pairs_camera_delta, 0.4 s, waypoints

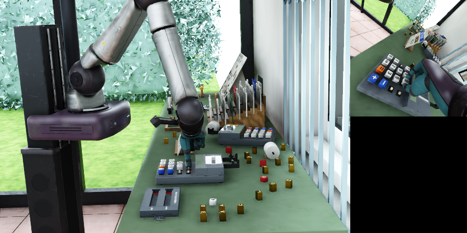R 43 138 1473, 6 93 36, 4 -36 93, 6, tips 15 31 125, 16 59 126, 7 45 63, -10 43 56, -22 42 51. Base. Camera 501, -5 -98 -21

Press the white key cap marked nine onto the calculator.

position x=+0 y=+12 z=+3 rotation rx=+0.0 ry=+0.5 rz=-0.4 grip=-6 thumb thumb_x=+1 thumb_y=+12 thumb_z=-3 index index_x=+1 index_y=-11 index_z=-3 middle middle_x=+0 middle_y=+0 middle_z=+0 ring ring_x=+0 ring_y=+0 ring_z=+0 little little_x=+0 little_y=+0 little_z=+0 | base forward=+0 left=+0 turn_left=+0.0
